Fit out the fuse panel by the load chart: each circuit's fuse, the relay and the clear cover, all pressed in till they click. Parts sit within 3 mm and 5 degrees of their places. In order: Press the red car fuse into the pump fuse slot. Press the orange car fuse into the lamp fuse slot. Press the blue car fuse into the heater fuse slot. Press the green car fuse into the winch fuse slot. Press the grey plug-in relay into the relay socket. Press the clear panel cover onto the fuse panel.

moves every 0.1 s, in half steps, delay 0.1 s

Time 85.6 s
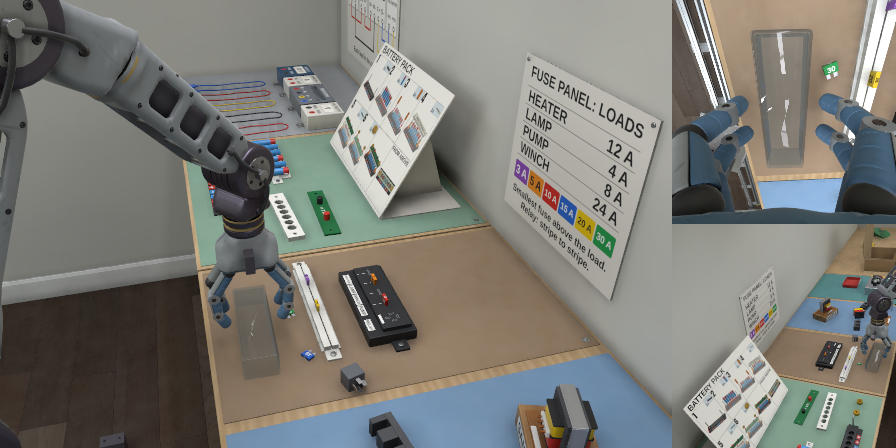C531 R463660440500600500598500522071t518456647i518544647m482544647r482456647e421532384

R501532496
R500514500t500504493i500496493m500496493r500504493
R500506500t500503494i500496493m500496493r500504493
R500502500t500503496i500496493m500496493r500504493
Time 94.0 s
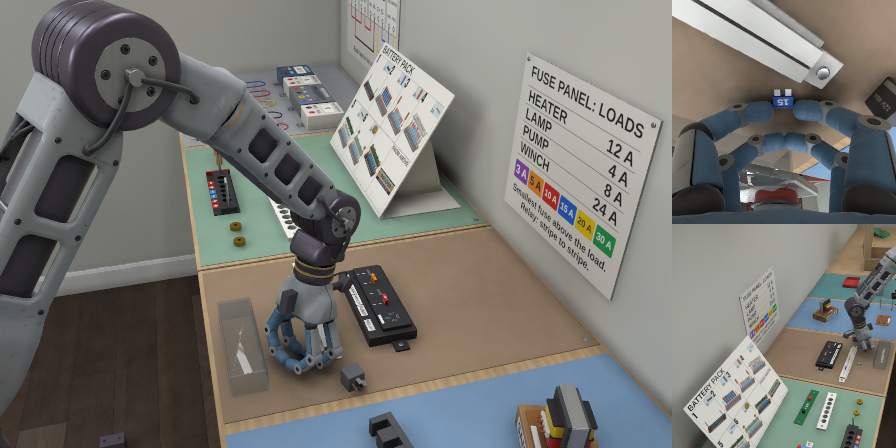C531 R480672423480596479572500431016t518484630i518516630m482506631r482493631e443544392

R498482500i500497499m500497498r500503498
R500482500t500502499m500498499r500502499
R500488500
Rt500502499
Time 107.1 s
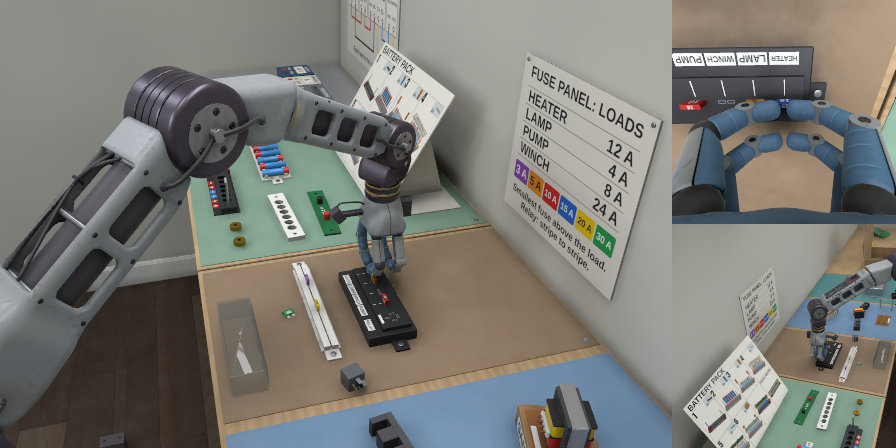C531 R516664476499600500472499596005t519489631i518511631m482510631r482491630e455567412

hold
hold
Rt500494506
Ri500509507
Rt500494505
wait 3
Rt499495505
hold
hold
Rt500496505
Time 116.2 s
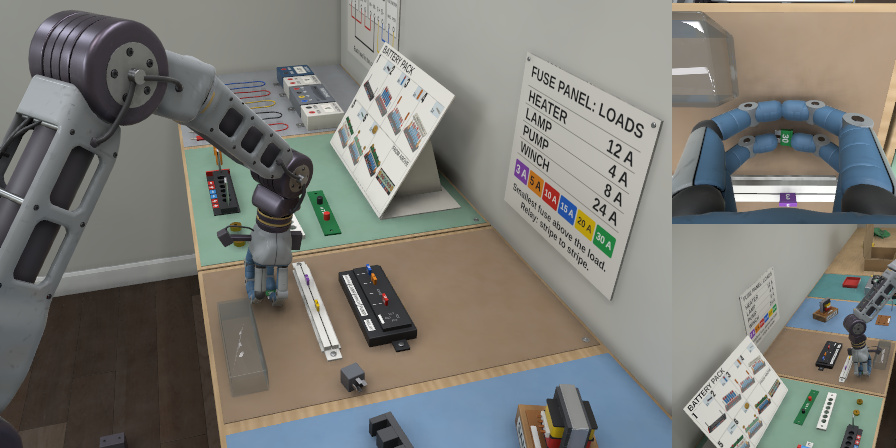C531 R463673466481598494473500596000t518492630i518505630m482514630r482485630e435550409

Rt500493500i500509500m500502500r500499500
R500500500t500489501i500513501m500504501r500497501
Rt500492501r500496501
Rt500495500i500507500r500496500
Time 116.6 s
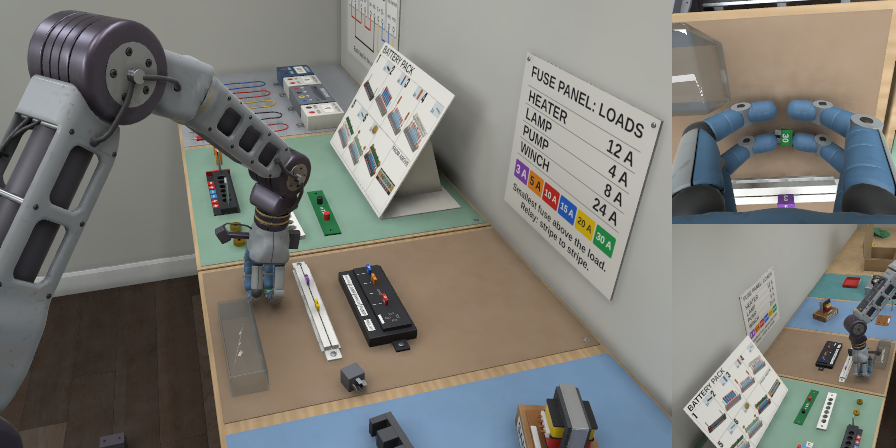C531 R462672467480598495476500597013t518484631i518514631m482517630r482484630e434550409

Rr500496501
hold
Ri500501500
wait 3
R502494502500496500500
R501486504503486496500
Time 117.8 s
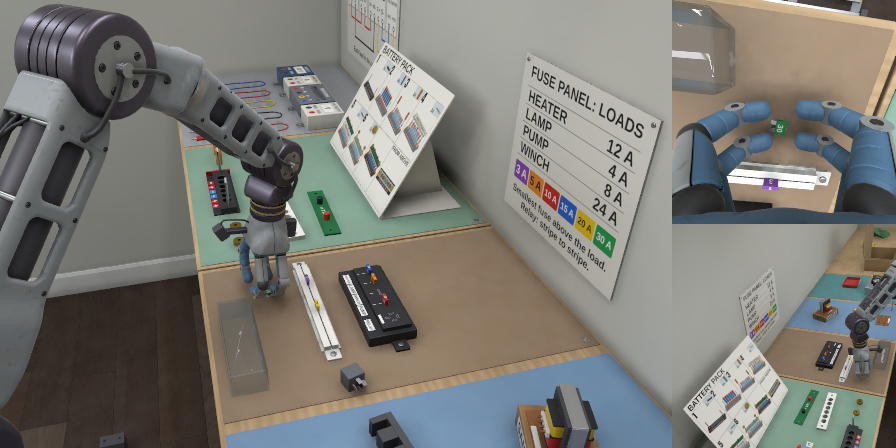C531 R463668469488599494454500589021t518481630i518518630m482518631r482480631e431548408

R503476517524404478500r500501500
R503484515526406482500
R502488511525412486500
R505494509524420492500
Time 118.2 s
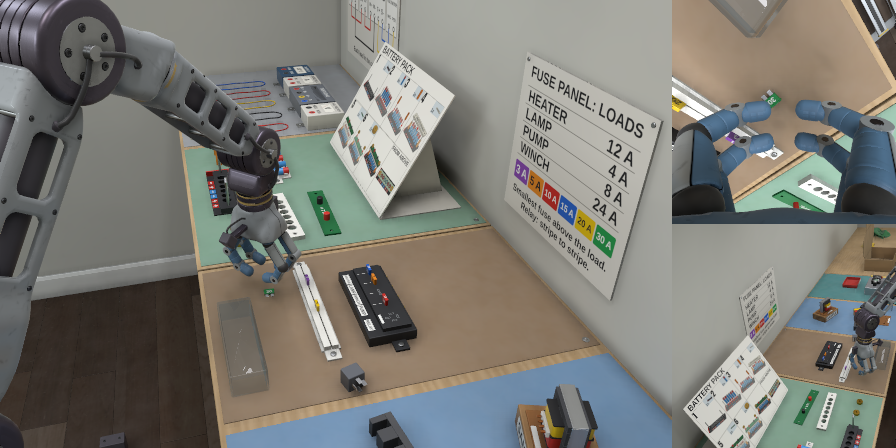C531 R464664473503600508409499541021t518481630i518518630m482518631r482481630e426542403

R505500505523426496500
R506512503522434500500
R504518501516450501500
R502522500508472499500
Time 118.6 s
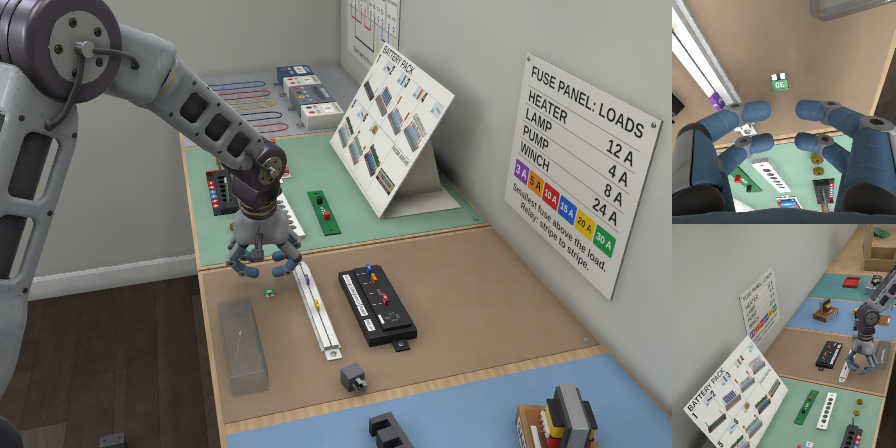C531 R465664475497597525401500489021t518481630i518518630m482518631r482482630e428541399

R500516500504488501500
hold
hold
hold
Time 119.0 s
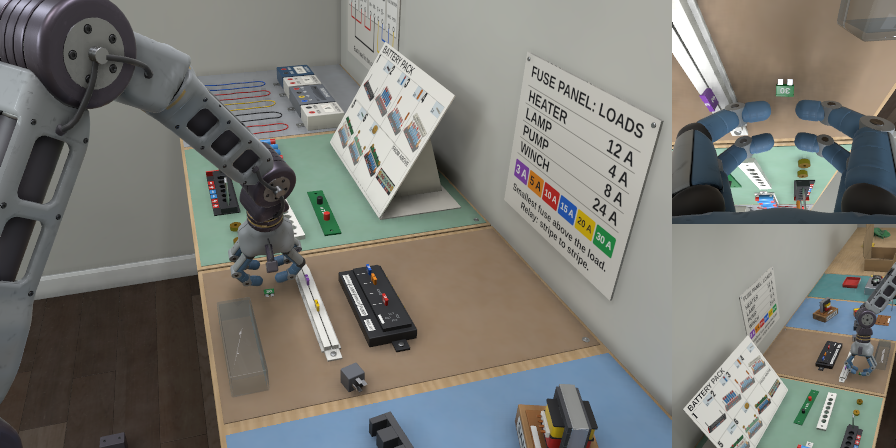C531 R465667475493596528403500476021t518481630i518518630m482518631r482482630e430542400

R500510500500502500500
R498518502500504500500
R498524502500506500500
R498522500500506500500t500502500i500498500m500498500r500502500
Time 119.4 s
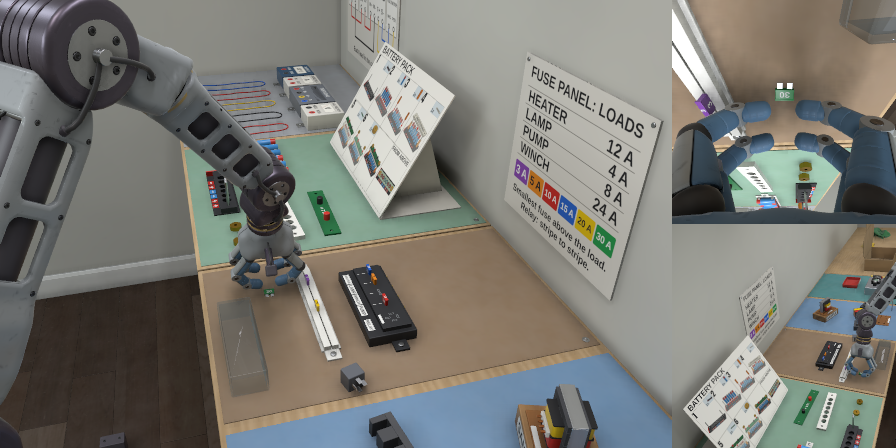C531 R465669475493596529402500478021t518481630i518518630m482518631r482482630e430543401

R500516500t500505500i500495500m500495500r500505500
R500508500
Rt500504500i500495500m500495500r500505500
Rt500498500i500501500m500495500r500505500
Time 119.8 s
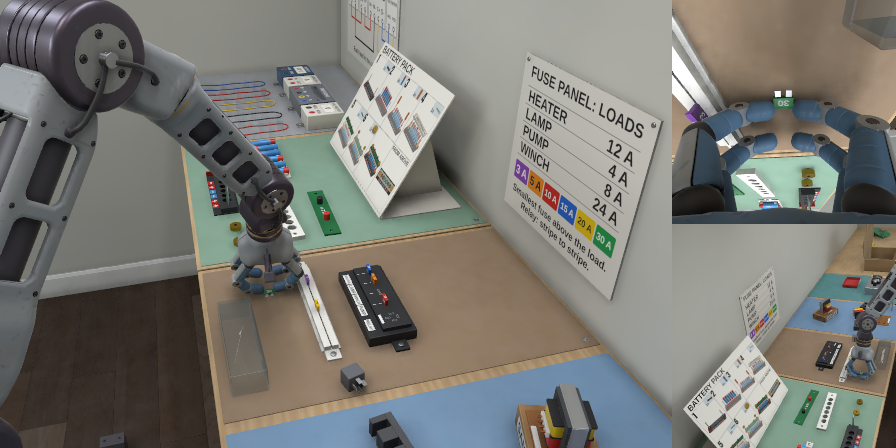C531 R465672475494596529402500480015t518485631i518516630m482514631r482486630e431544402

Rm500495500r500505500
Ri500501500m500495500r500505500
R500502500m500495500r500505500
Rm500495500r500505500
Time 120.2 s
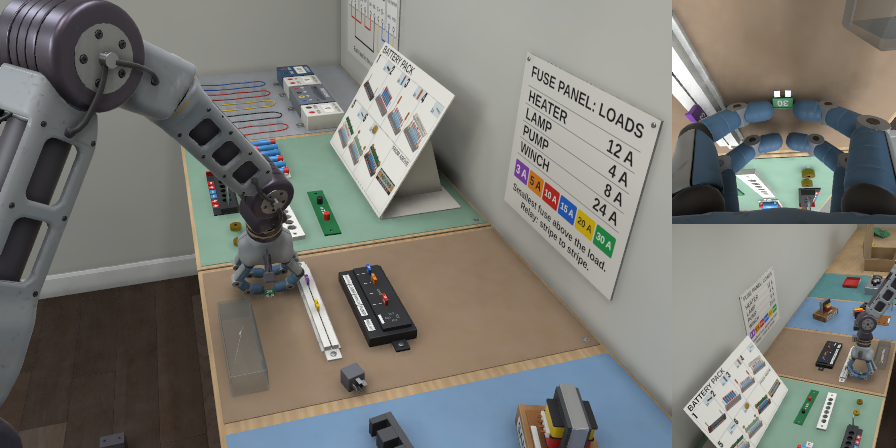C531 R465672475494596529402500480017t518483630i518516630m482509631r482491631e431544402

R500500500t500502500i500499500m500499499r500501499
R500498500t500505499i500495498m500496497r500504497
R500492500i500494498m500495497r500505497
R500484500t500504499i500494498
R500480500m500496498r500504498
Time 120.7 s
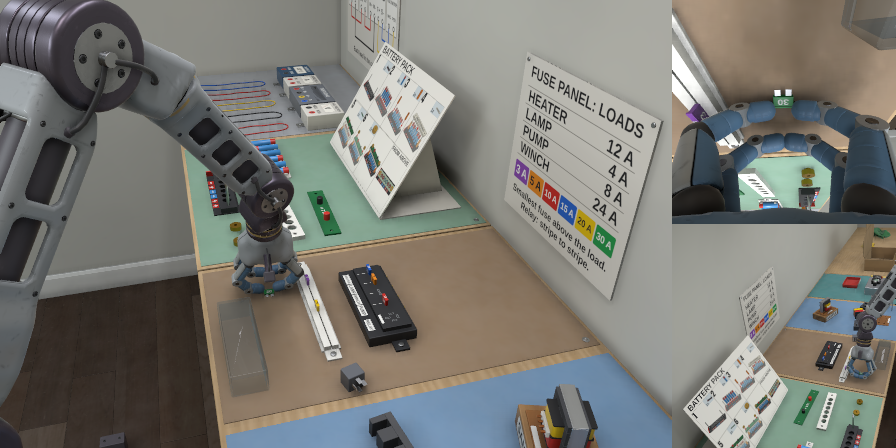C531 R465671475494596528402500480013t518485630i518515630m482506630r482494630e431544402

R500482500t500503499i500497499m500498499r500502499
R500490500
R500496500
hold
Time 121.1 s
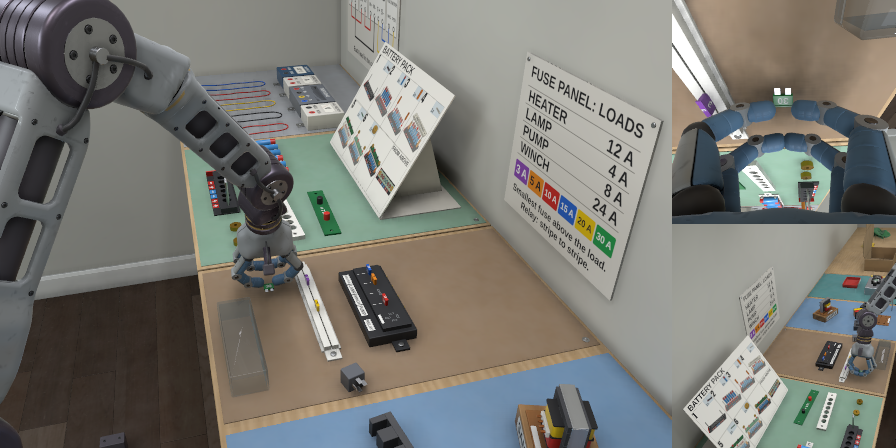C531 R465668475494596529402500480013t518485631i518515631m482506630r482494630e430542400

hold
R518494499502512500500
R539488499504526501500
R570478496508544499500
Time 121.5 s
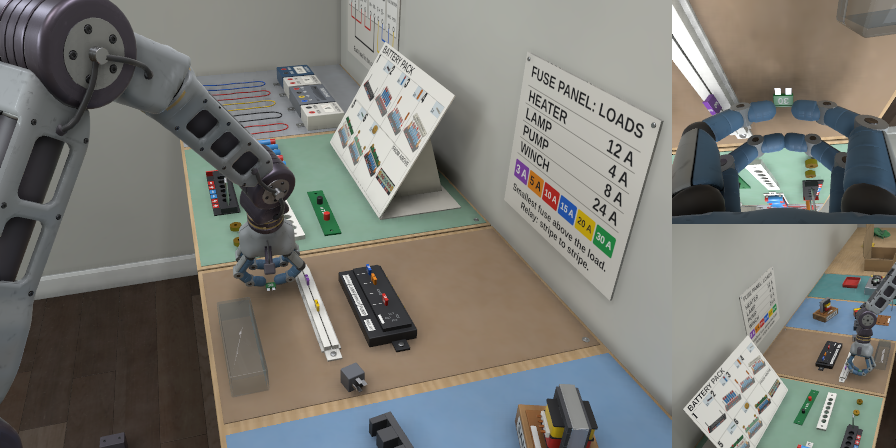C531 R467667475496595530401500486013t518486631i518515631m482506630r482494630e430542400

R594470494510560500500
R614462490513572498500
R618464488513576496500
R614470488511576494500
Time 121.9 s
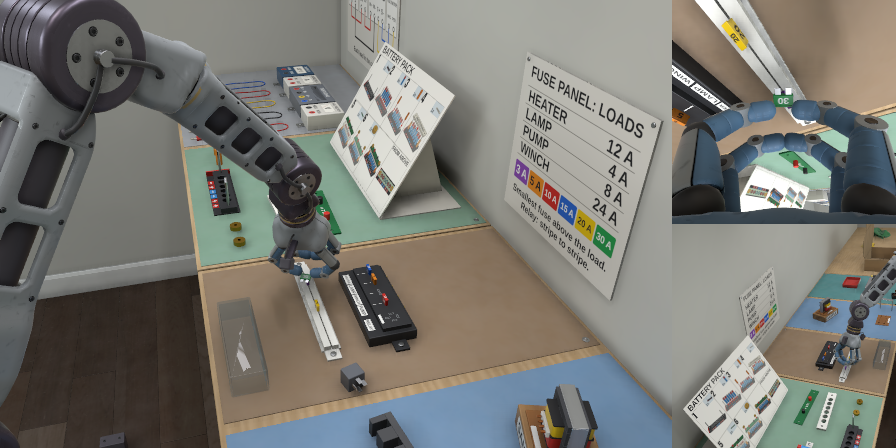C531 R487661474511593535404500529013t518486631i518515631m482506630r482494630e434541396

R607480491511574494500
R601486492509570494500i500495498m500496498r500503498
R595494490508564491500t500503498r500504498
R592500488508562491500t500504498i500493498m500495498r500505498
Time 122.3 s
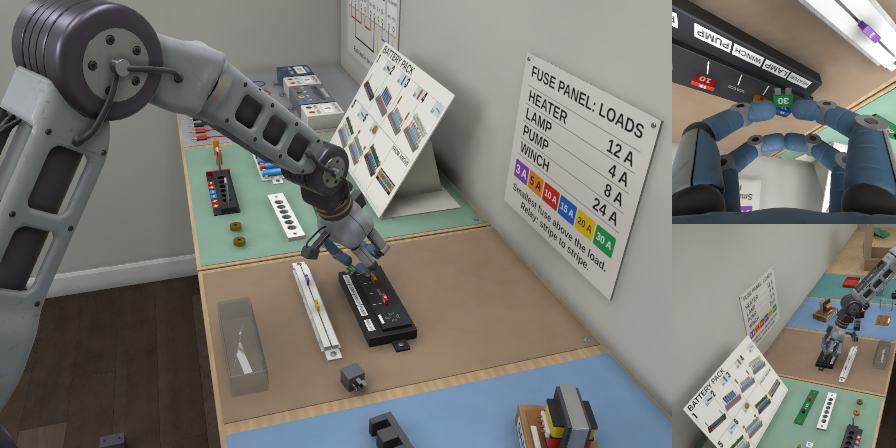C531 R510657471532590531431500572013t518486631i518515631m482506630r482494630e438543396

R589506489506562491500i500493497m500494497
R583516490506560491500t500505498
R560532494503544492500
R533542496501526496500
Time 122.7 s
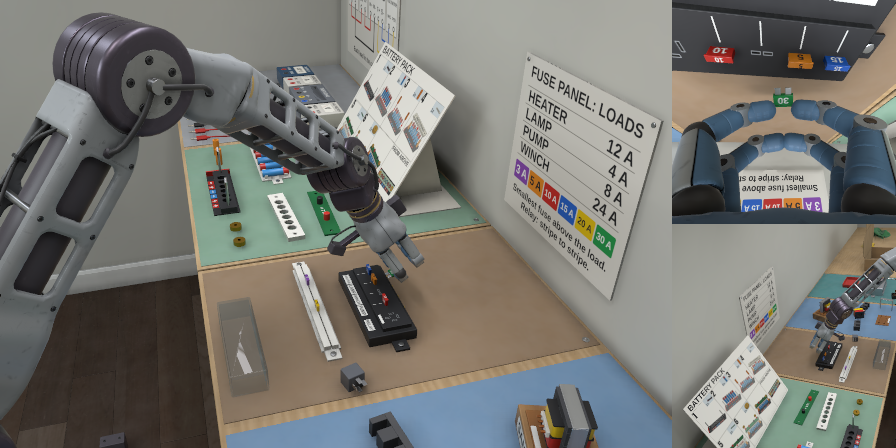C531 R528659469548586517466500594013t518486631i518515631m482506630r482494630e444549401

R513540498500512498500t500504498i500494497m500496498
R504528501t500503498i500496498m500497499r500503499
R498516500
R494506499
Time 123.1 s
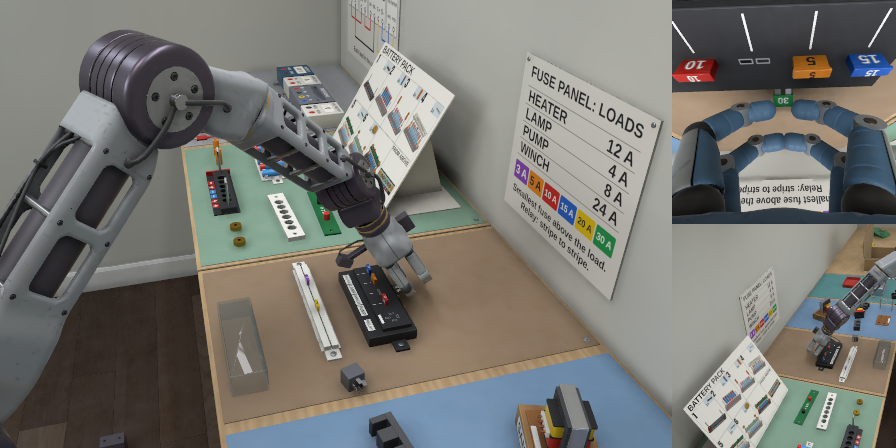C531 R531666468550586514474500597013t518486631i518515631m482506631r482494631e448555405

R492496497497500504500
R494492497497500508500
R494490497496500511500
R494492499498500514500
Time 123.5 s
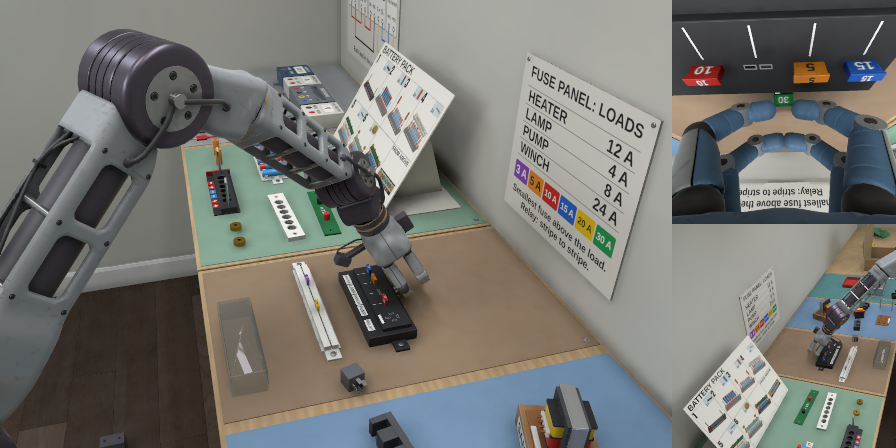C531 R530665468547587512474500597013t518486631i518515631m482506631r482493631e448554405

R492492499497500516500
R490494498495500515500
R489496496495500515500
R491498496496500513500
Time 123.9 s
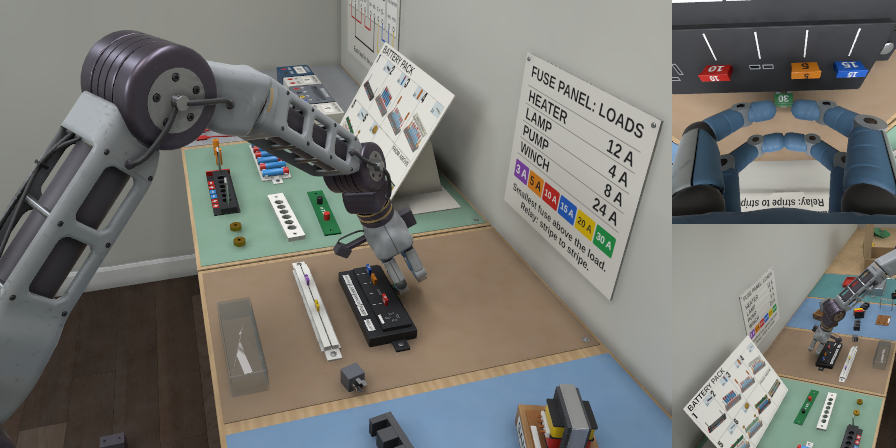C531 R528664467538592510474500597013t518486631i518515631m482506631r482493631e448555404

R492500497498500510500
R496500501499500506500
R500490500
R500480500
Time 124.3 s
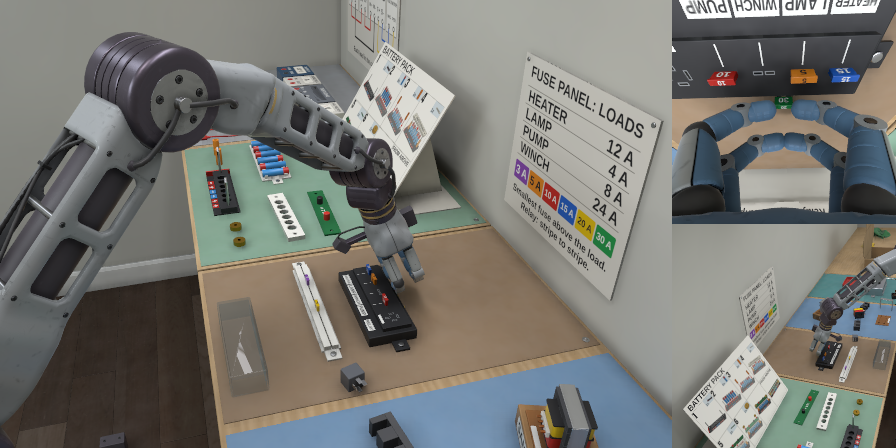C531 R526664467532594508474500597013t518486631i518515631m482506631r482493631e449555404

R497474495
R489478492
R477486480
R464494471
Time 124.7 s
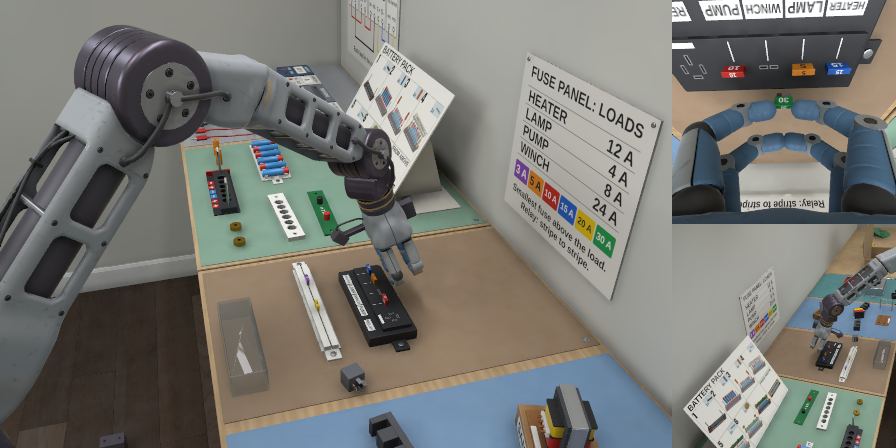C531 R525659466532594508474500597013t518486631i518515631m482506631r482493631e448553402

R470498474
R480502484
R493504493
hold
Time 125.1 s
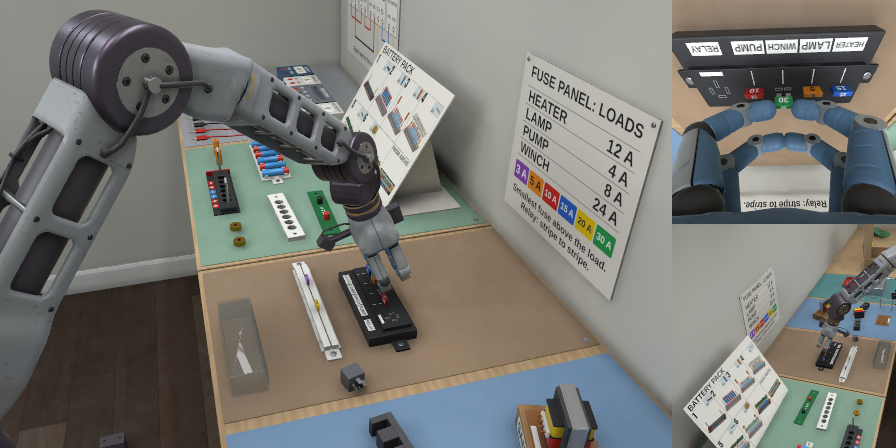C531 R520659461532594509474500597013t518486631i518515631m482506631r482493631e444548399

hold
R498502500501498492500
R496504499505498485500
R496508499
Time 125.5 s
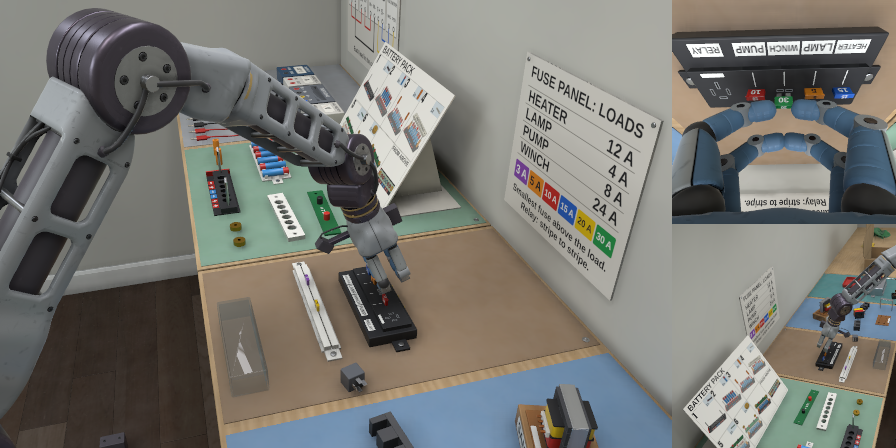C531 R519659461535593509473500596013t518486631i518515631m482506631r482493631e443548399

R498512500
hold
hold
R500504500
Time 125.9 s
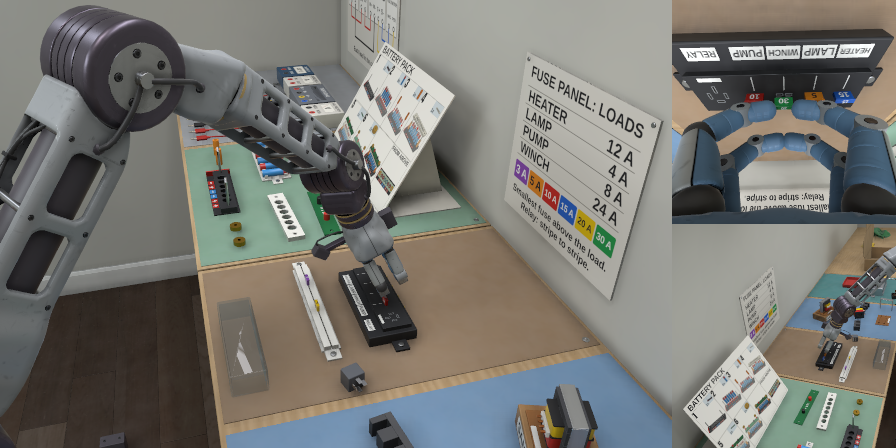C531 R519660461538592511473500596013t518486631i518515631m482506631r482493631e442547399

Ri500494498m500496498r500504498
R500504500500500502500t500504498i500494497m500495497r500505497
R504506501495500515500i500493497
R506508501490500531500
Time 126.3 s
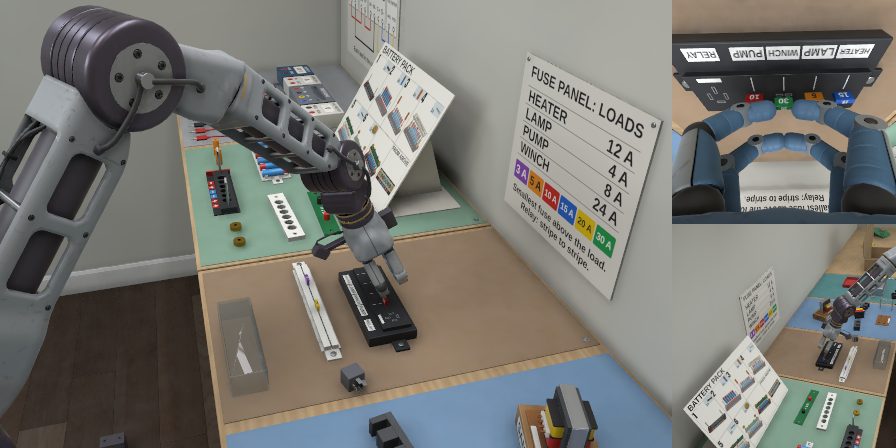C531 R519661461537592511473500596013t518486631i518515631m482506631r482494631e442547399

R506510503489500541500r500505497
R504510503489500541500
R502508502493498527500
hold
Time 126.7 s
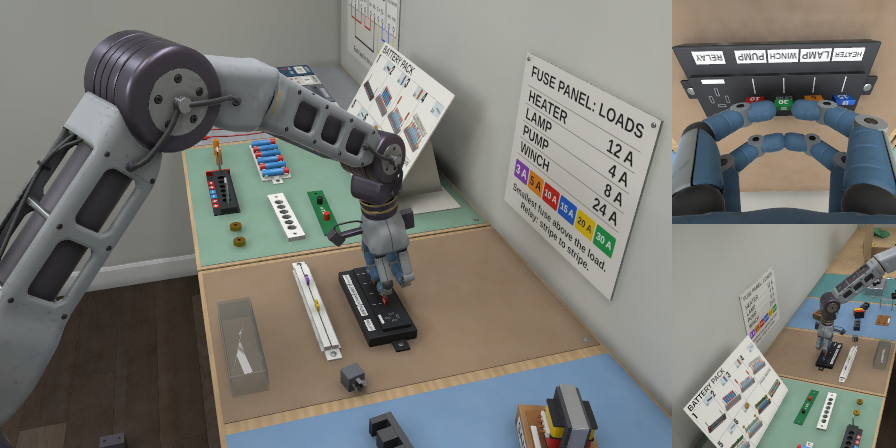C531 R519662461512599503473500596013t518486630i518515631m482506631r482494630e450554401

hold
hold
R500510500t500506497i500489494m500492495r500508495
R500514500t500509496i500486492m500488492r500512493
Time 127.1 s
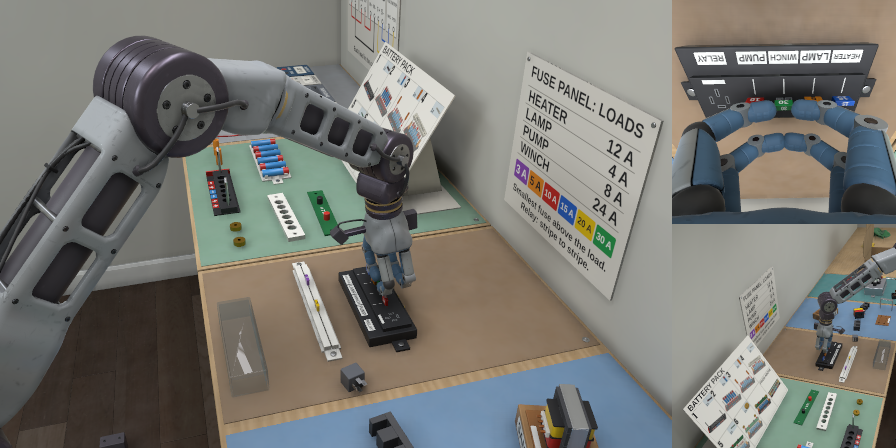C531 R519662461509600503473500596013t518486630i518515631m482506631r482494630e452556402

R500518500i500485492
R500522500t500509496i500486493r500512493
R500524500
R498526500
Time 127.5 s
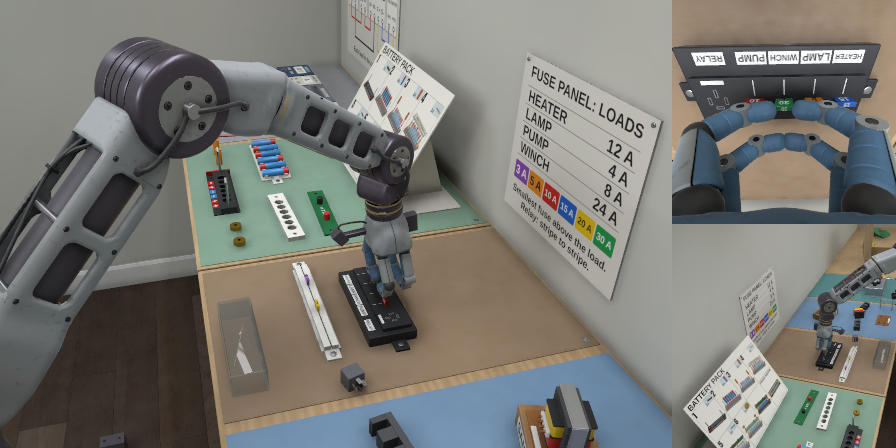C531 R519663461509600503473500596013t518486630i518515630m482506630r482494630e452556402

hold
hold
Rt500507498i500490497m500492495r500508496
Rt500505499i500493499m500495497r500504498
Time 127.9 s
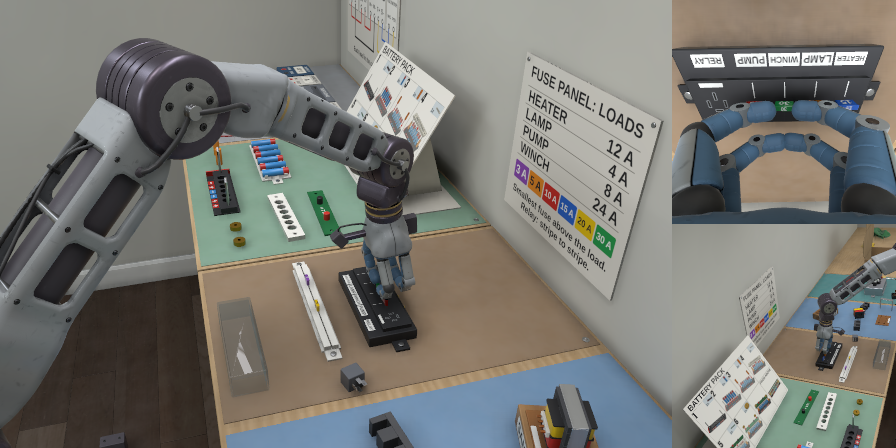C531 R519664461509600503473500596013t518486629i518515629m482505630r482495630e452556402

Rt500503499i500495499m500496498r500503498
R500510500t500501500i500498500m500498499r500501499
R500502500t500499500i500499500m500499500r500501500
R502498500i500501500m500501500r500500499
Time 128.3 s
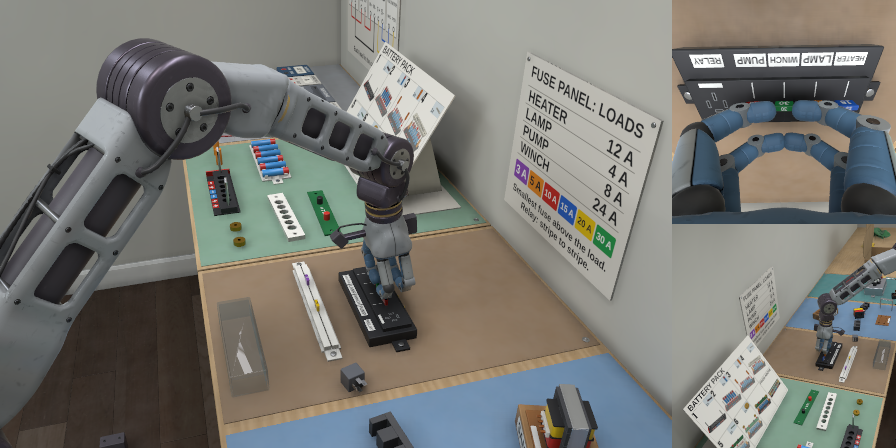C531 R519664461509600503473500596014t518486629i518515629m482506631r482493630e452556403

R504494503500500502500t500498500
R504492503496500509500i500502500m500501499r500499499
R502490502495500517500t500503501i500500501m500503499r500497500
R500496500t500506501i500496501m500503500
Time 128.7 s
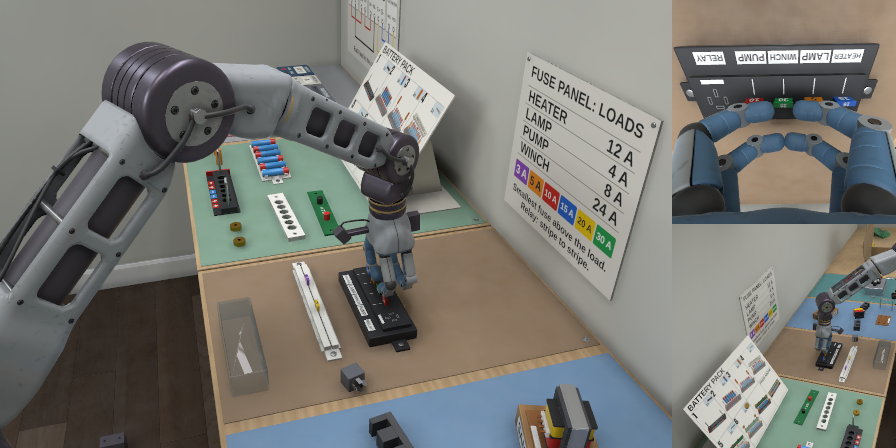C531 R520663461505600501473500596016t518484629i518517629m482508630r482493630e453557403

R500500500499500506500i500496501
R500502500i500496501
R502504500t500501500i500499500m500499500r500501500
R500504500t500502499i500497498m500496498r500504498
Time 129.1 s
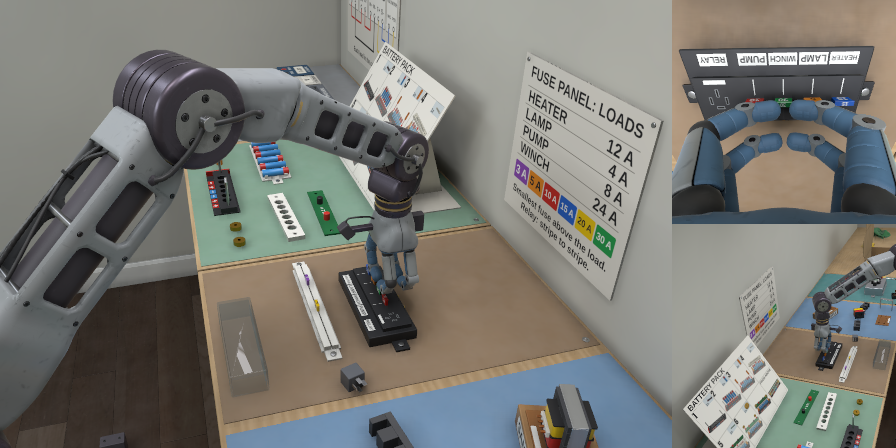C531 R519663461500600500473500596007t518490630i518513631m482510630r482490630e455560404

R500508500t500500501i500497500m500500501r500500501
R500514500m500501500
R500520500t500499501i500499501m500502501r500498501
R500526500
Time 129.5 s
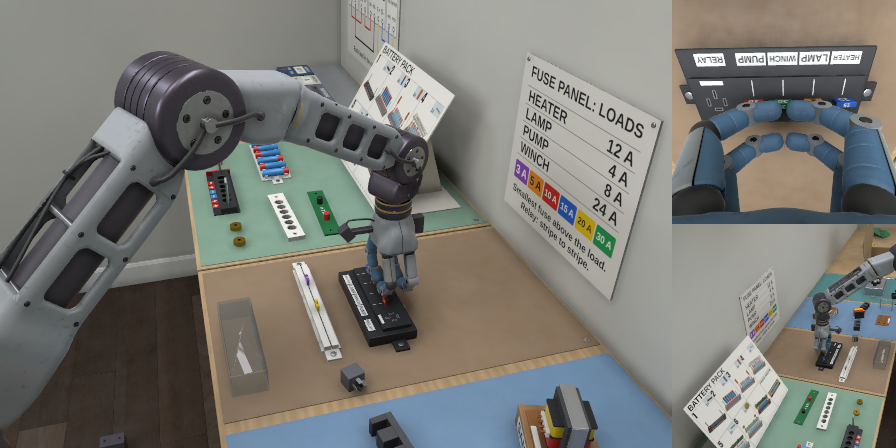C531 R519664462500600500473500596003t518491630i518510630m482509630r482491631e456560404

R500530498
R498530498
R498528498t500497503i500501503m500499500r500501500
Rt500500502i500497501m500495498r500505498
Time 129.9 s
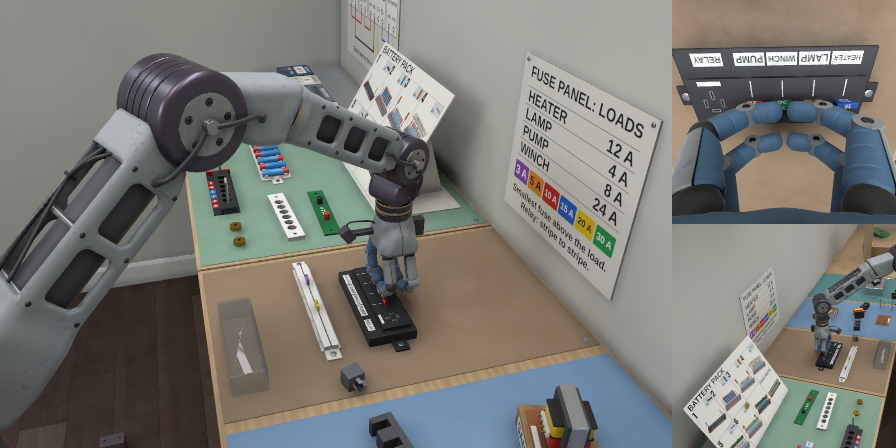C531 R519665462500600500473500596003t518491627i518511628m482510631r482490631e456561404

Rt500503501i500494499m500491495r500508495
Rt500504500i500492498m500491494r500509494
R498520498
R500512498i500495501m500494497r500506497
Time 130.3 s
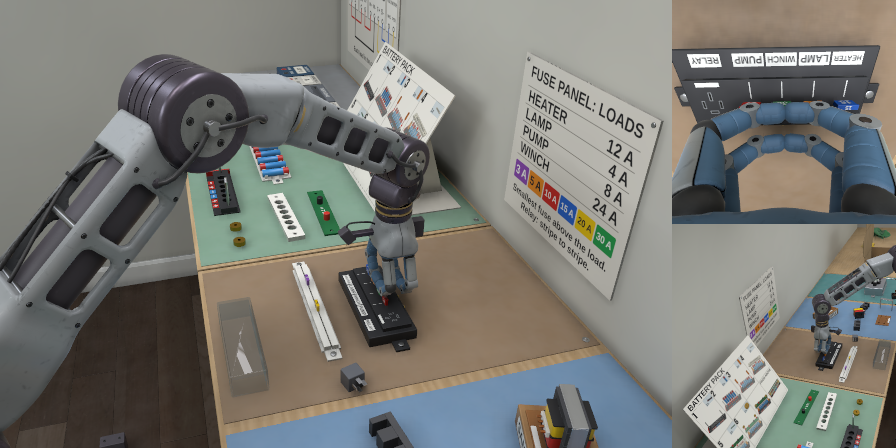C531 R519665462499600500473500596000t518495625i518508625m482506629r482494628e456561405

R500504498t500500503i500496501m500495497
R501494496r500505497
R497484493501504496500t500500502i500498501m500497498r500503498
R496478487501510492500t500499502i500499501m500498499r500502499
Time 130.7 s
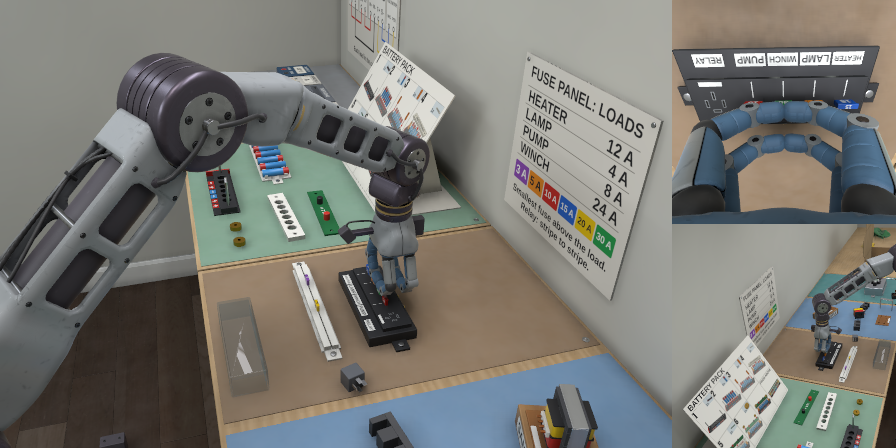C531 R519664461500600500473500596000t518494628i518507627m482506629r482494629e456561404

R492474466503524484500t500495501i500504501m500504500r500496500
R486478443505540474500t500486502i500513502m500514502r500486502
R479480425502552466500t500481502i500519502m500520502r500480502
R476486419498558463500t500484502i500517502m500518502r500482502
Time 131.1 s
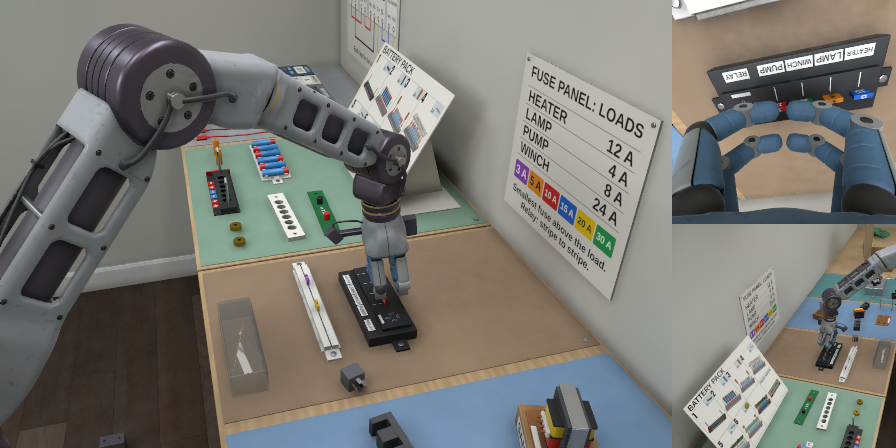C531 R518659453514599501494500600012t518485630i518513629m482513630r482487630e450552398

R474488416494562462500
R472492418492562464500
R470498417488562465500t500499500
R469504411480568464500
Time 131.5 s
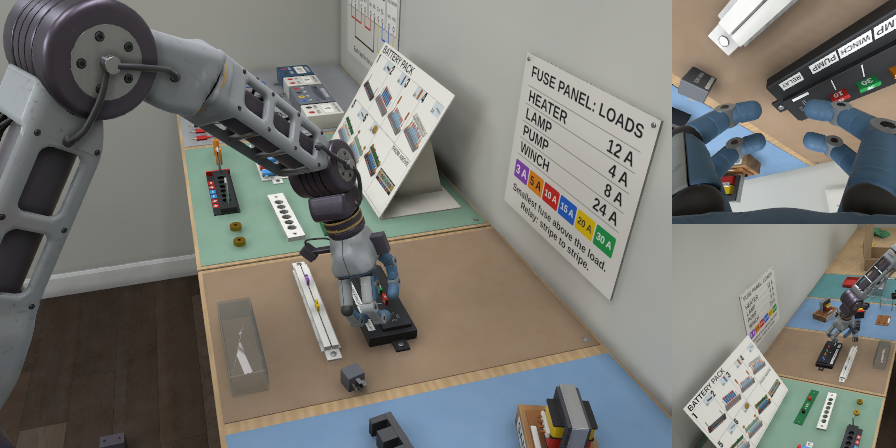C531 R513657435536592486536500593038t518472631i518527631m482527631r482473631e438541391

R467510409474572463500
R468514415471570466500
R472518426472560473500
R480518450479542482500
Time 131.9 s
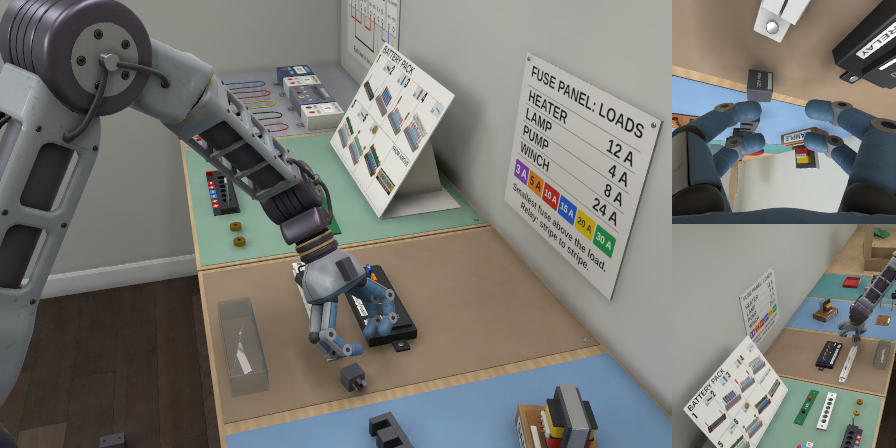C531 R506658416543577452575500566039t518472631i518527631m482528631r482472631e436542395

R489514472487526492500
R496508487494512497500
hold
R500500500498500500500
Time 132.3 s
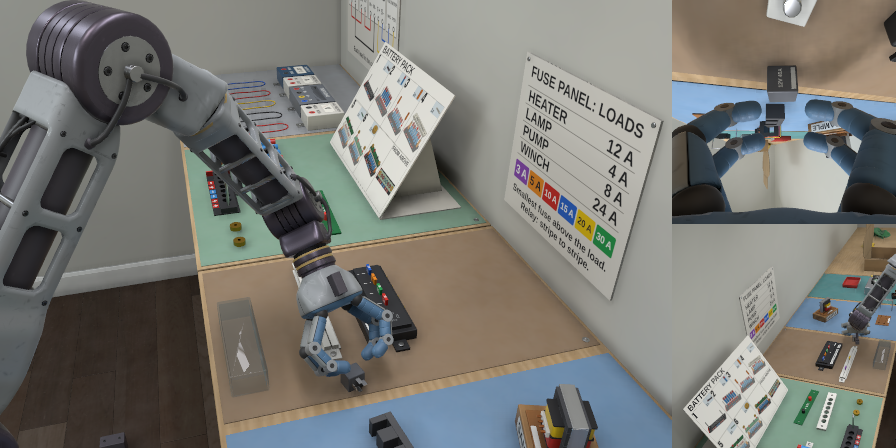C531 R504661410539570440585499553039t518472631i518527631m482528631r482472631e439546400

hold
hold
hold
R500514500500502500500
R498526500500504500500
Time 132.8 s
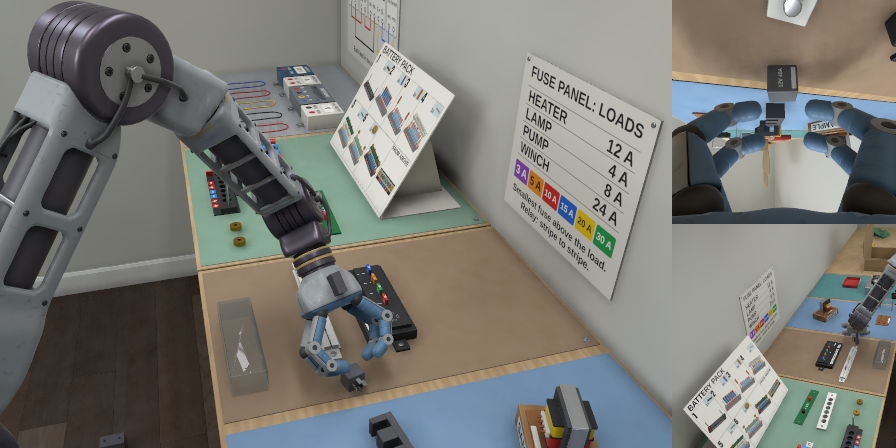C531 R504660410539569439584500554039t518472631i518527631m482528631r482472631e439546400

R498532500
R498528500502502500500t500503500i500498500m500498500r500502500
R500520500t500506500i500495500m500495500r500505500
R500510500500502500500i500495500r500505500
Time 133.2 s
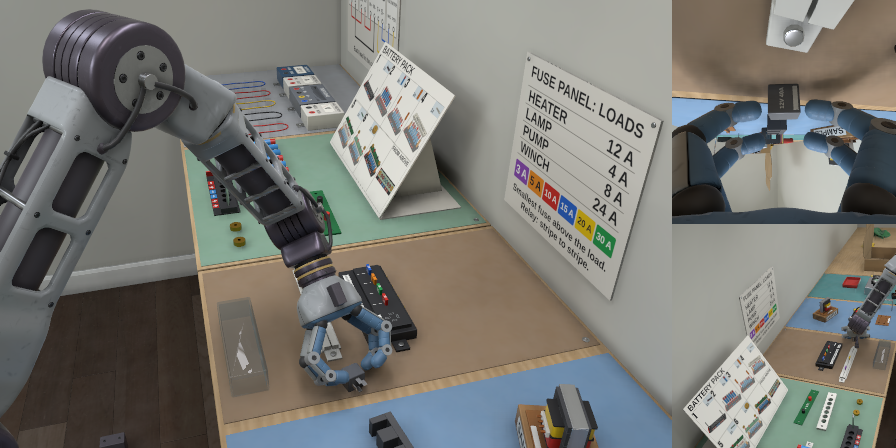C531 R504666410537569438586500552038t518473631i518527631m482527631r482472631e441549403

Ri500495500m500495500r500505500
Rt500502500i500495500m500495500r500505500
Ri500495500m500495500r500505500
Rt500502500r500504500
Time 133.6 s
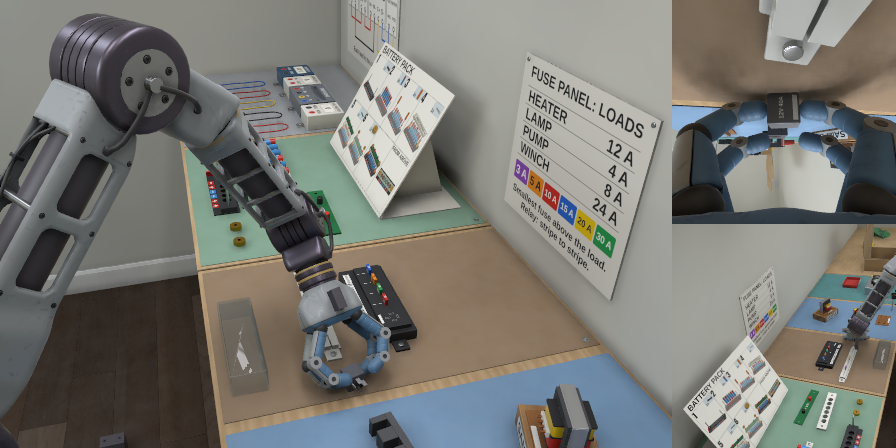C531 R504667410537569438586500551027t518478631i518521631m482522631r482478631e442550404

Rt500499499i500498499m500498499r500502499
Rt500502497i500495497m500496497r500504497
hold
Rt500505498i500494498m500495498r500505498
